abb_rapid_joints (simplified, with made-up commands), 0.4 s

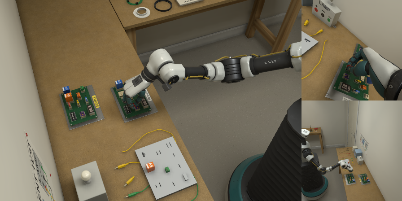R joints 38 41 82 34 -75 5, 585 -522 82, 8 -2 -100, 98 -20 8, 0, tips 15 41 124, 24 55 125, 6 55 125, -10 43 56, -22 42 51. Torso joints 278. Base. Camera 953 172 1140, -33 -51 -80, -84 55 -1
MoveAbsJ [37.7,41.4,82.0,34.4,-74.8,5.1], v10, fine, tool0;
g_MoveTo 0.0;
Set_thumb [15.1,40.6,124.3];
Set_index [23.5,54.5,125.2];
Set_middle [5.7,55.5,124.7];
Set_ring [-10.5,42.5,56.1];
Set_little [-21.9,41.8,51.0];
Set_torso [278.4];
Set_base [0.0,0.0,0.0];

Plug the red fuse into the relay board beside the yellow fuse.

MoveAbsJ [47.5,43.5,59.7,39.1,-66.5,-10.4], v300, fine, tool0;
Set_thumb [17.2,58.9,116.8];
Set_index [22.2,45.6,122.0];
Set_middle [5.4,47.8,120.8];
Set_ring [-10.2,42.4,56.2];
Set_little [-21.2,41.0,51.7];
Set_base [0.0,-0.1,0.0];
